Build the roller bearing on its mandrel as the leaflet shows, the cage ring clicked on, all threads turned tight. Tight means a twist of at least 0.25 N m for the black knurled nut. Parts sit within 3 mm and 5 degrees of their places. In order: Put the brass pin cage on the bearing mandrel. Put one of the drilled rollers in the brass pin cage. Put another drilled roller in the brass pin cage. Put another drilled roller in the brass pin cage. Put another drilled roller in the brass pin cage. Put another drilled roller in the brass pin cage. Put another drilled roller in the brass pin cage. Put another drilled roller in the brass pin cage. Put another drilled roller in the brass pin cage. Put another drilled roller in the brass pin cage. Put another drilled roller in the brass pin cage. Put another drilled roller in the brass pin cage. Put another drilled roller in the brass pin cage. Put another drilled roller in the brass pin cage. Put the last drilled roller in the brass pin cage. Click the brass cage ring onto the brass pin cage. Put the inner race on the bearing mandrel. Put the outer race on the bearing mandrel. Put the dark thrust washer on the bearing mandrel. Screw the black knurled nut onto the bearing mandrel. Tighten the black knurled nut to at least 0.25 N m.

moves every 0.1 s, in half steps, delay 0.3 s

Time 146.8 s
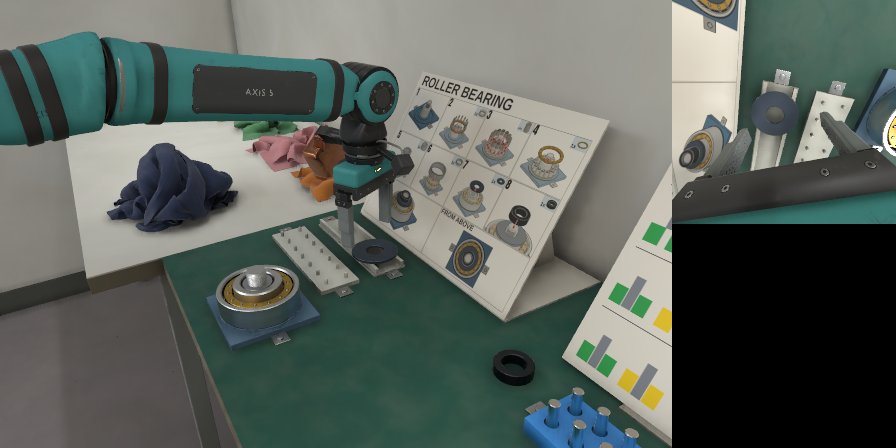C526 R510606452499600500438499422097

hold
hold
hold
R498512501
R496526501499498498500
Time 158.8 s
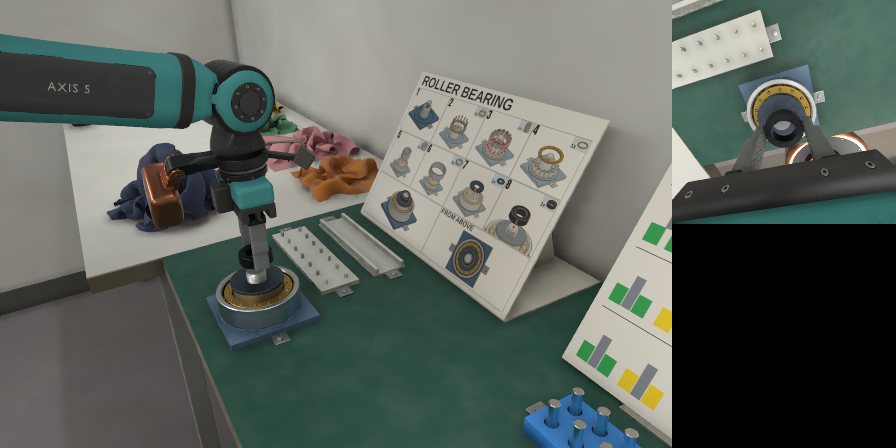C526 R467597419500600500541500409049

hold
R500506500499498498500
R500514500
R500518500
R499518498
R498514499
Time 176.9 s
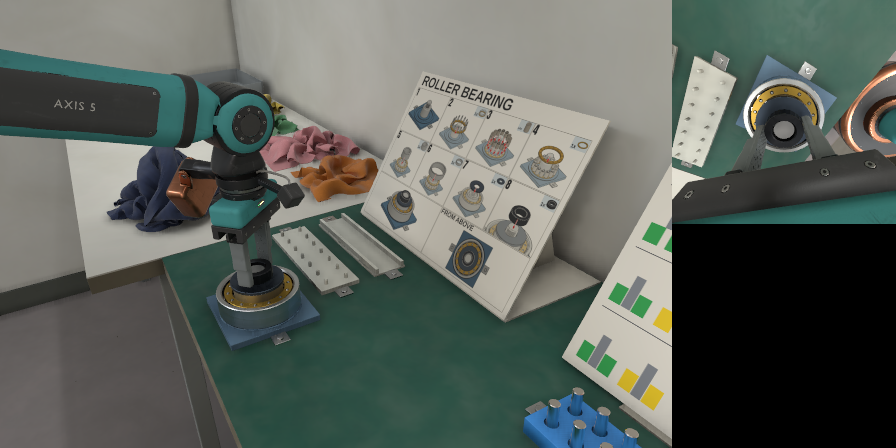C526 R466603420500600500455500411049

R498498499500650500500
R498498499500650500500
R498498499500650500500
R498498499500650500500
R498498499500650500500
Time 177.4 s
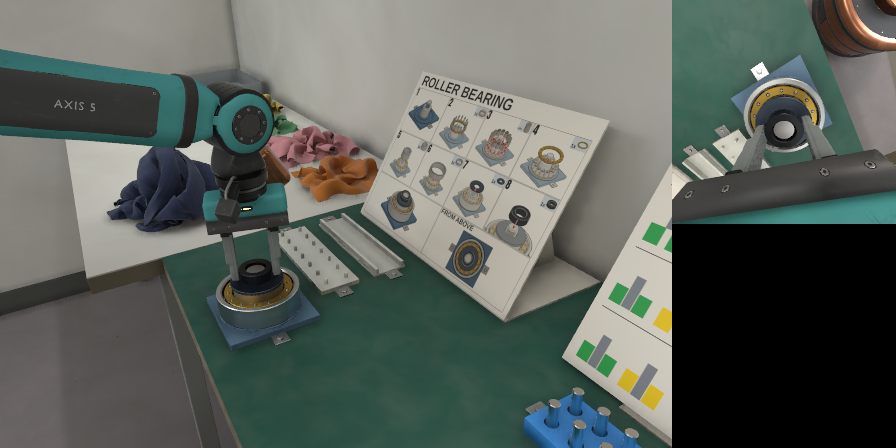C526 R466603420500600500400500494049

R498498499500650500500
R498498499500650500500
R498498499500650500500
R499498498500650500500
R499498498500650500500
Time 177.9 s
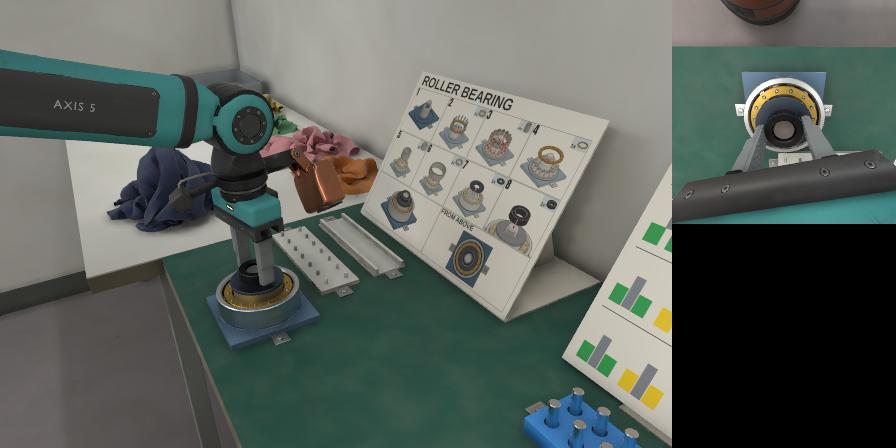C526 R466603420500600500444500583049

R499498498500650500500
R499498498500650500500
R498498499500648500500
R498498499500648500500
R498498499500650500500
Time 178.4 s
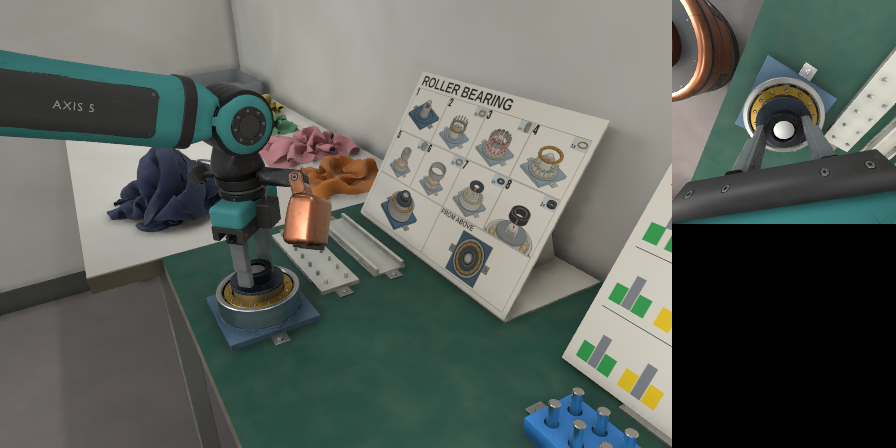C526 R466603420500600500544500590049

R499498498500650500500
R499498498500650500500
R499498498500646500500
R499498498501626502500
R498498499501600502500
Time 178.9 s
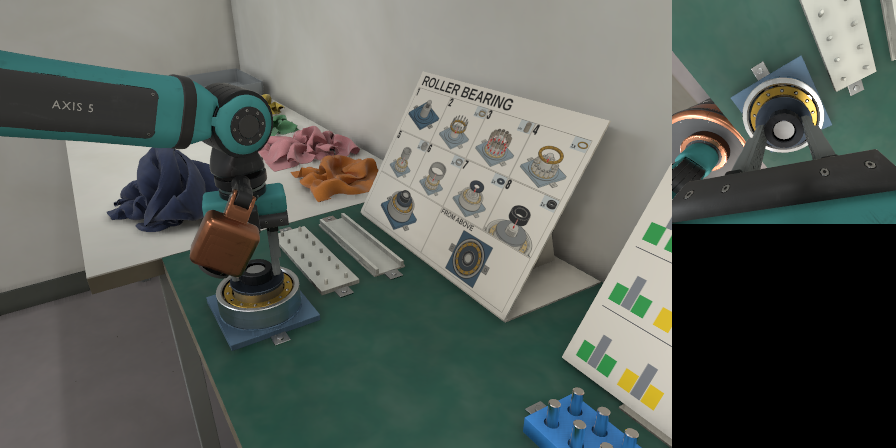C526 R466603420500600500598499519049

R498498499501564502500
hold
hold
hold
hold
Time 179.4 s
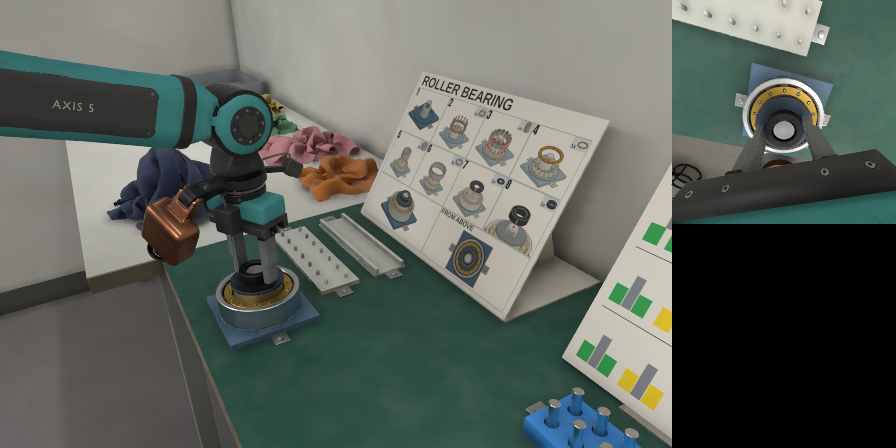C526 R466603420501600500579500439049

hold
R498498499500500500510
R498498499500500500509
hold
hold
R499498498500486500500
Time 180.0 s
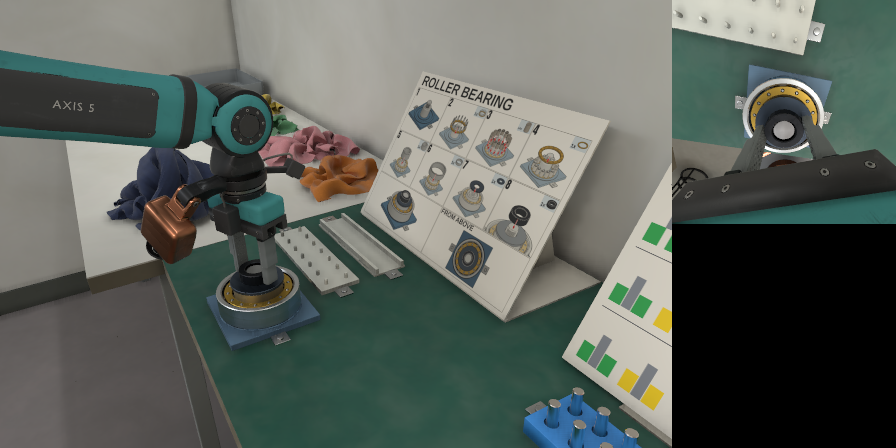C526 R466603419500600500577500436058

R499498498500464500500
R499498498500432500500
R498496501500398500500
R498496501500372500500
R498496501500358500500
R498498499500352500500
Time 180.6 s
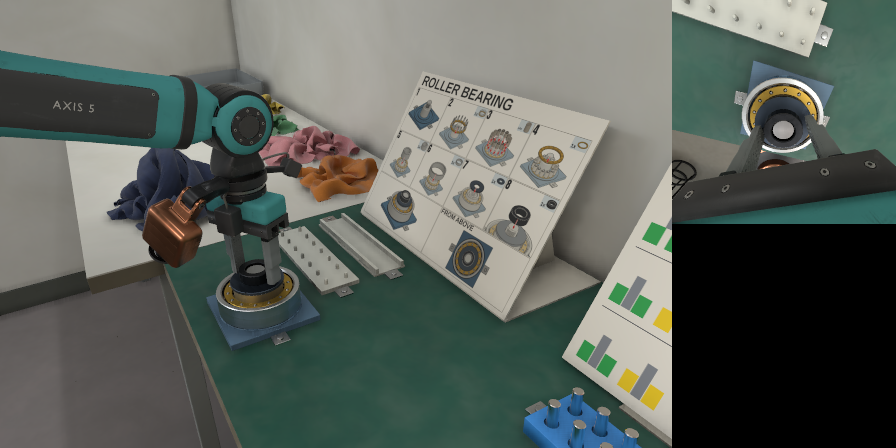C526 R466604419500600500586500449058

R498498499500350500500
R498498499500350500500
R498498499500350500500
R498498499500350500500
R498498499502350499500
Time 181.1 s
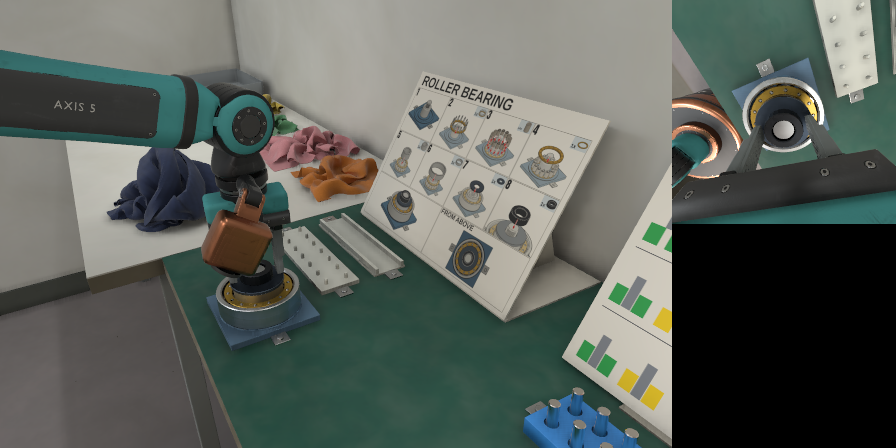C526 R466603419500600500592500540058

R498498499502350499500
R498498499502350499500
R498496499502350499500
R498496501502350499500
R498496501502350499500
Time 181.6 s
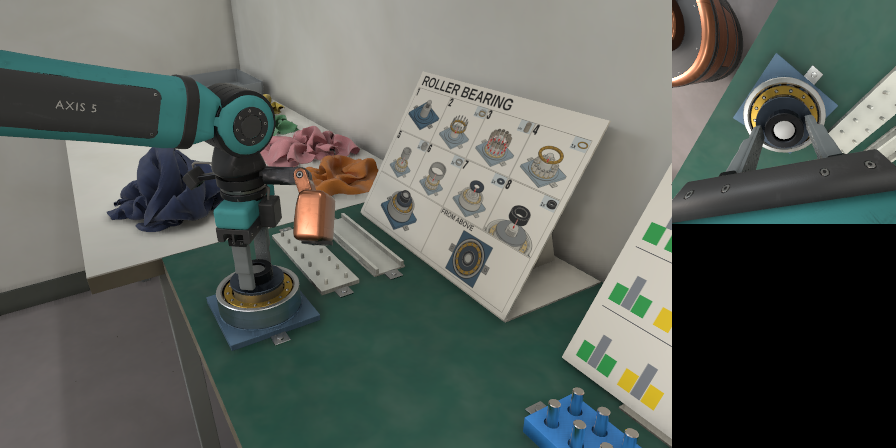C526 R466604419499600500512500599058

R499498498502350499500
R499498498500350500500
R499498498500350500500
R498498499500350500500
R498498499502352499500
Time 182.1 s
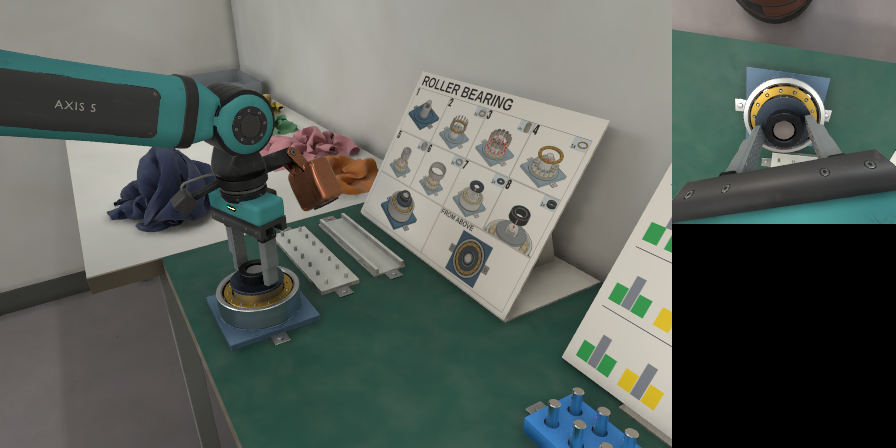C526 R466603420499600500427500568058

R498498499502352499500
R498498501500350500500
R498498501500350500500
R498498501500350500500
R499496498500350500500
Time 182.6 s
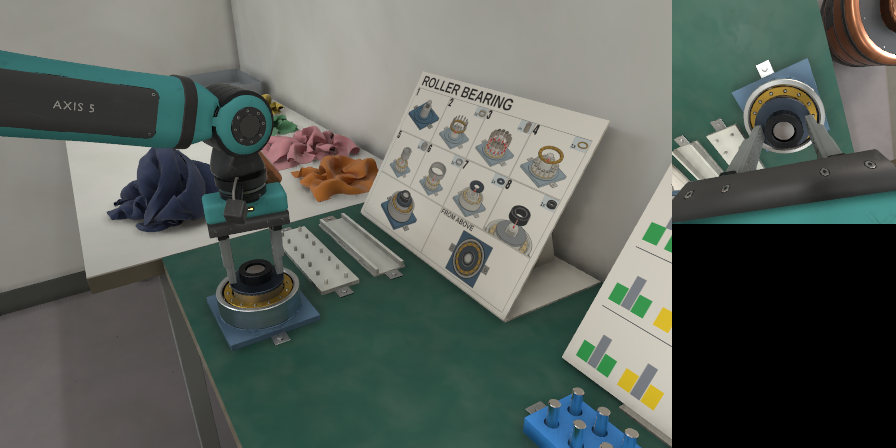C526 R466603419500600500408500462058

R499496498500350500500
R499496498498362501500
R498498501498386501500
R498498501498418501500
R498498501500454500500
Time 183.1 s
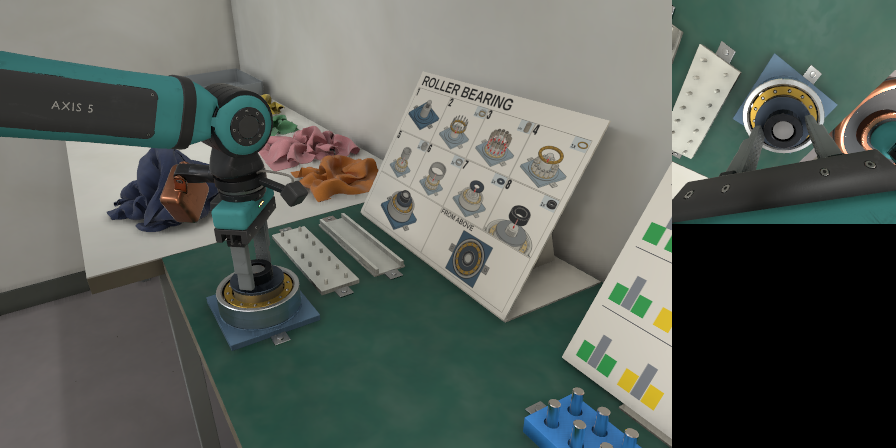C526 R466603419500600500487500401058

hold
hold
hold
hold
R498498499500500500482
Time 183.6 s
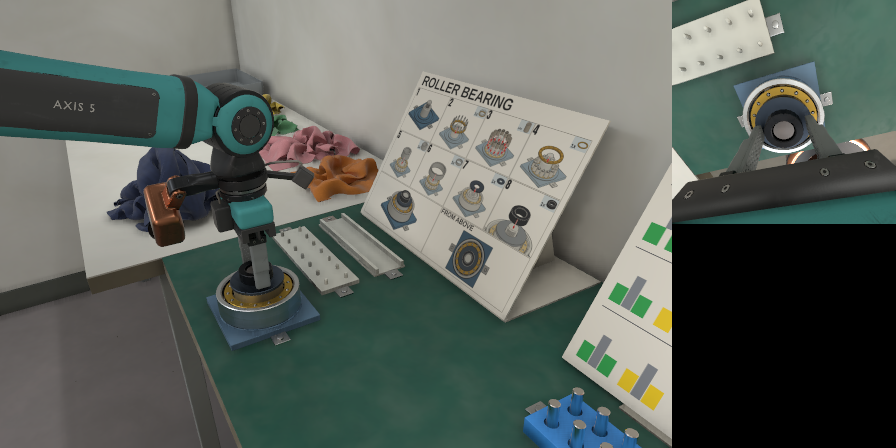C526 R466603419500600500541500409058

hold
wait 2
R498498499500504500500
R498498499500522500500
R498498499500548500500
R498498499500586500500
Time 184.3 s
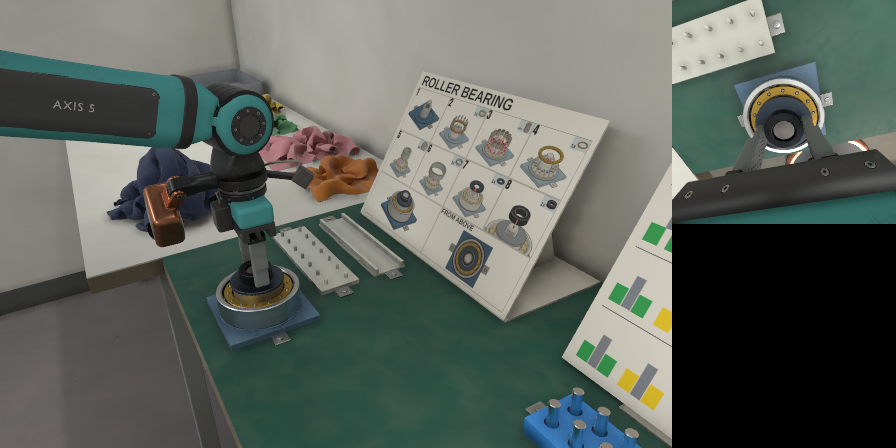C526 R466603420500600500542500409048

R498498499500618500500
R498498499500638500500
R498498499500646500500
R498498499500648500500
R498498499500650500500
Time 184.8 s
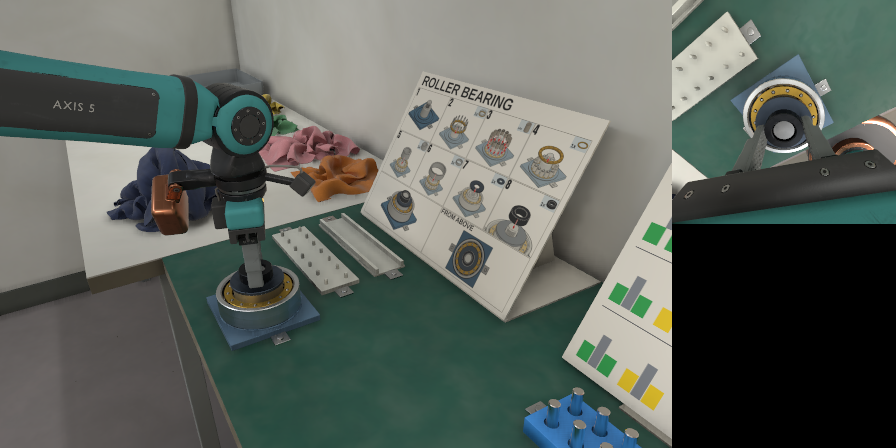C526 R466603420500600500504500400048

R498498499500650500500
R498498499500650500500
R498498499500650500500
R498498499500650500500
R498498499500650500500
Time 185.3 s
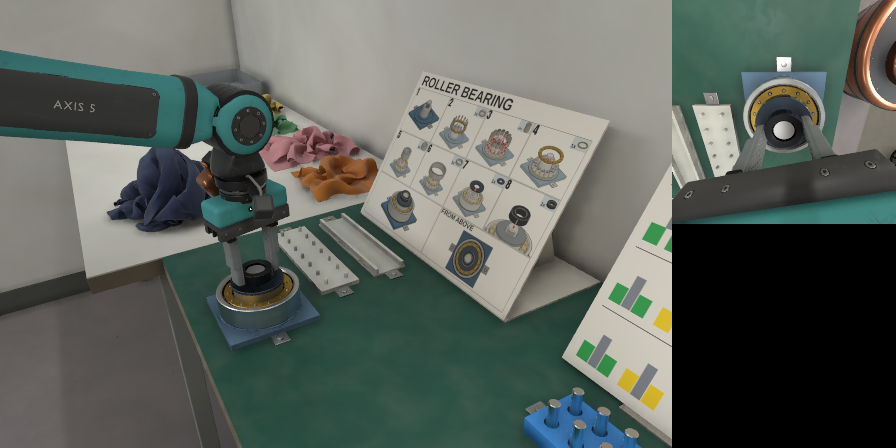C526 R466604420500600500417500445048

R498498499500650500500
R498498499500650500500
R498498499500650500500
R498498499500650500500
R498498499500650500500
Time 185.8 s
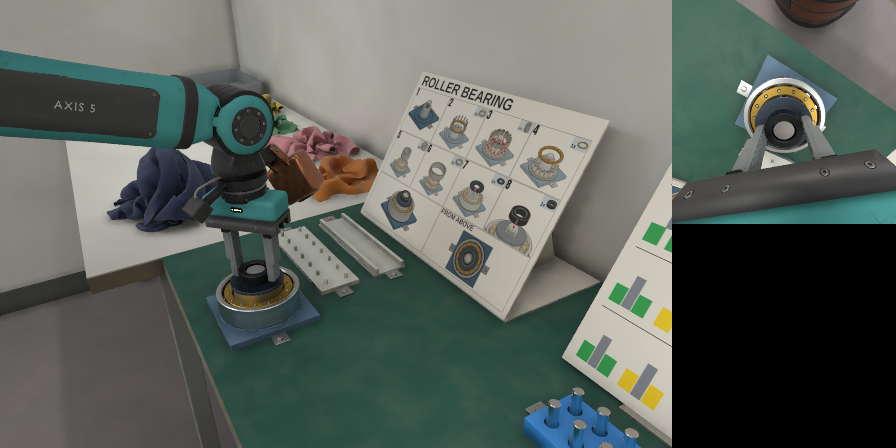C526 R466604420500600500410500544048

R498498499500650500500
R498498499500650500500
R498498499500650500500
R498498499500650500500
R498498499500650500500
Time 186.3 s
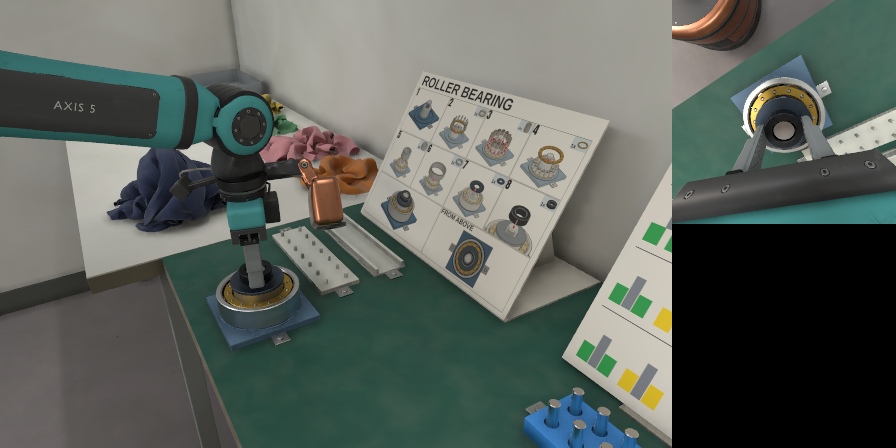C526 R466604420500600500493500600048

R498498499500648500500
R498498499500648500500
R498498499500650500500
R498498499500650500500
R498498499500646500500
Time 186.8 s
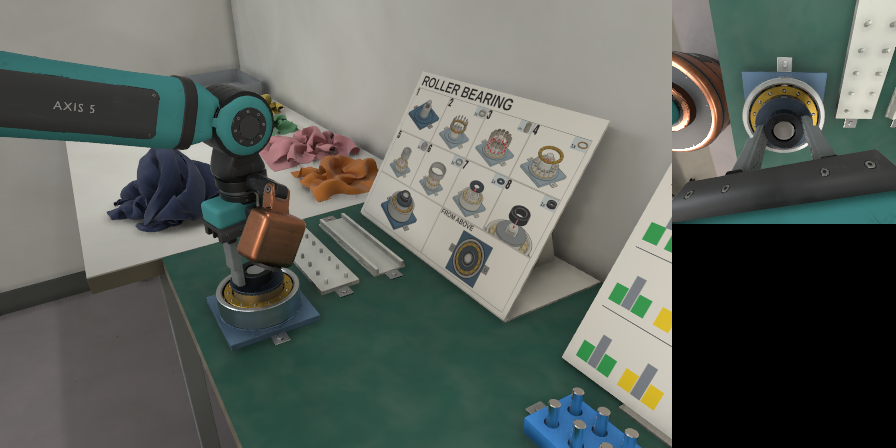C526 R466604420500600500582500557048

R498498499500626500500
R498498499500600500500
R498498499500564500500
hold
hold
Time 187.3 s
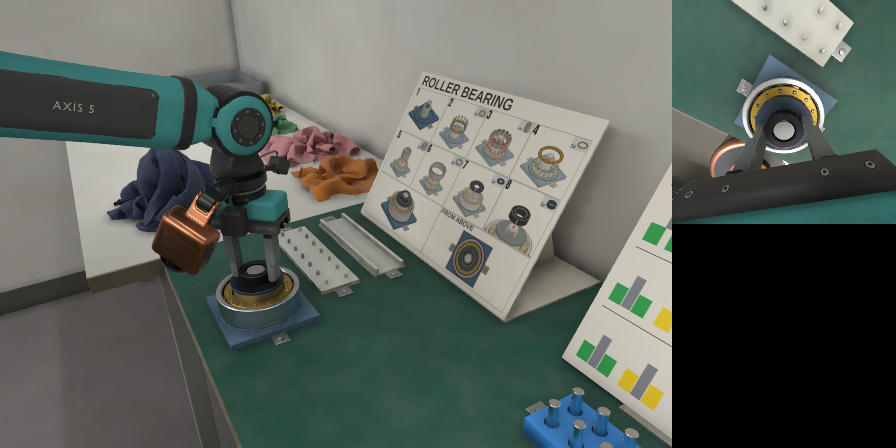C526 R466604420500600500595500469048

hold
hold
hold
R498498499500500500510
hold
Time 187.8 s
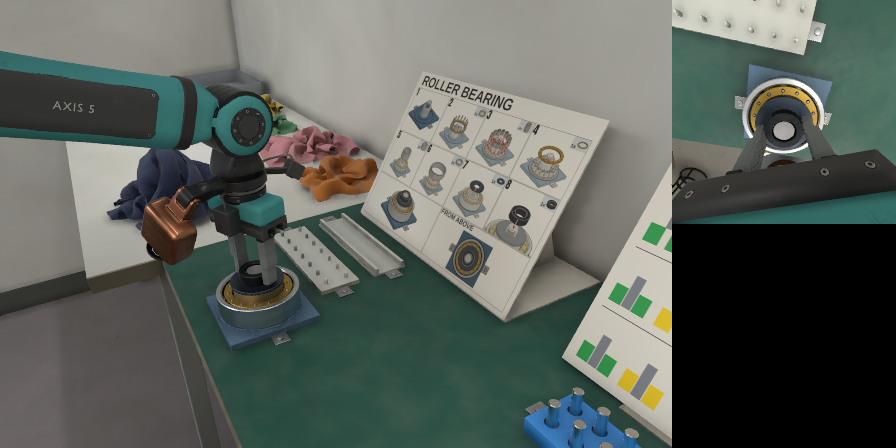C526 R466604420500600500577500437048

hold
hold
R500498500500486500500
R500498500500464500500
R499498498500432500500
R498498499500398500500
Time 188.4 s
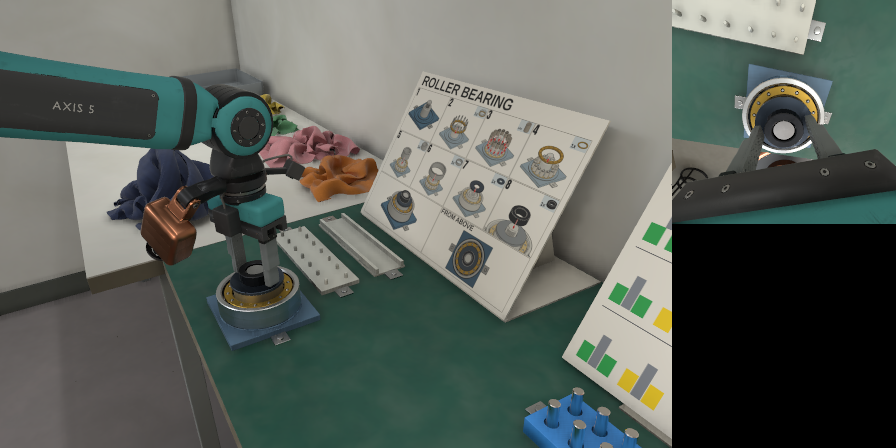C526 R466604419500600500577500437058

R498498499500372500500
R498496501500358500500
R498496501500352500500
R498498499500352500500
R498498499499352498500
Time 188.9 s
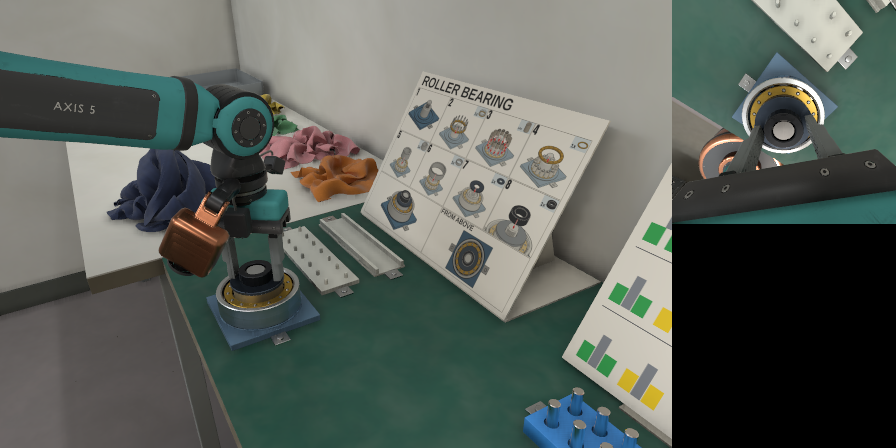C526 R466604419500600500599500490058

R498498499499352498500
R498498499499350498500
R498498499500350500500
R498498499500350500500
R498496499502352499500
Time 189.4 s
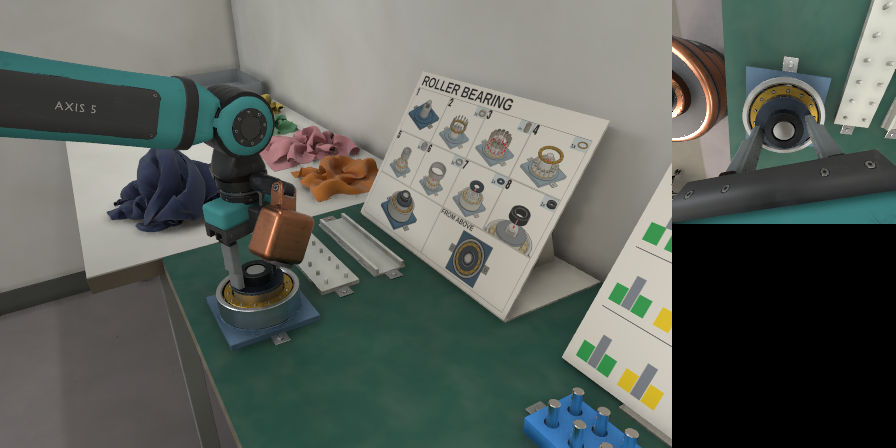C526 R466604419500600500568500573058

R498496501502352499500
R498496499502352499500
R500498500500350500500
R499498498500350500500
R498498499500350500500
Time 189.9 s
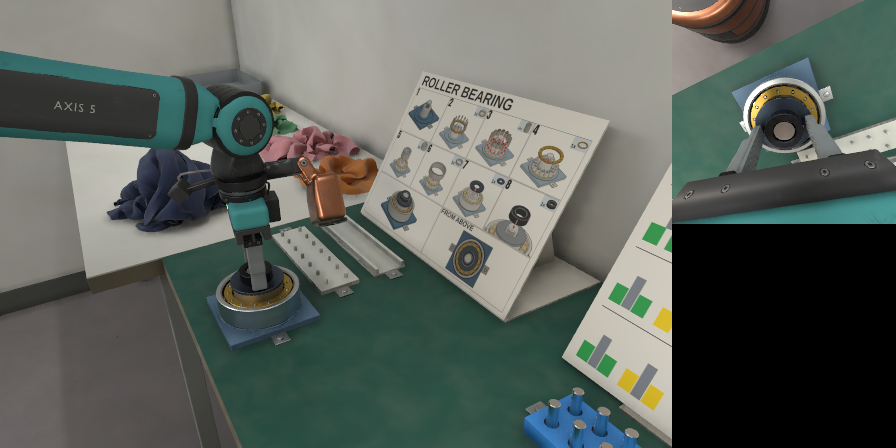C526 R466604419500600500462500592058

R498498499500352500500
R498498499501364502500
R500498500501386502500
R500498500501418502500
hold
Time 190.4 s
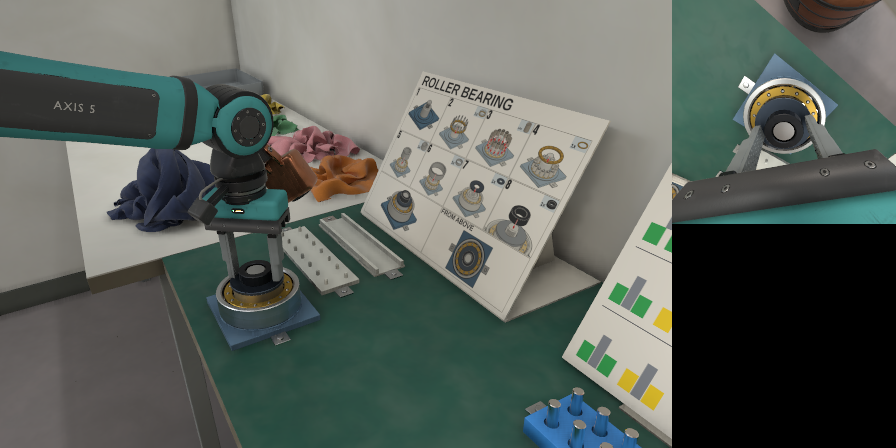C526 R466604419500600500401500514058

R498498499500480500500
hold
hold
hold
R498496499502500499481
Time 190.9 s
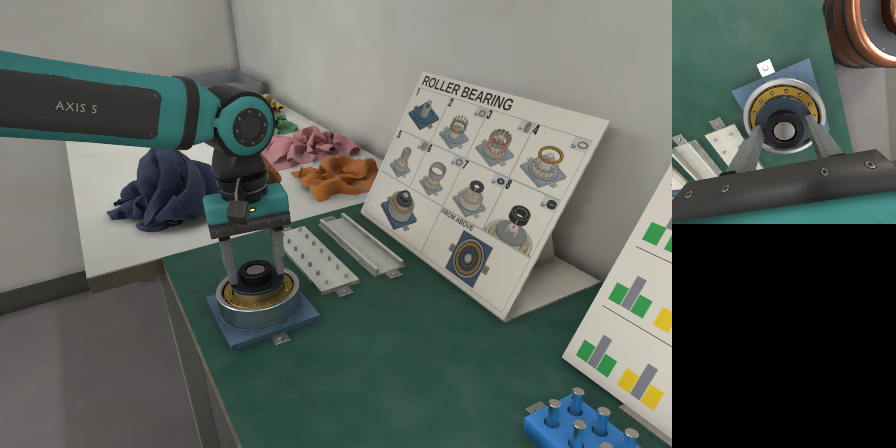C526 R466604419500600500405500469058

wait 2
R498496499500500500500
R498496499500504500500
R498496499500524500500
R498496499500550500500
R498496499500586500500
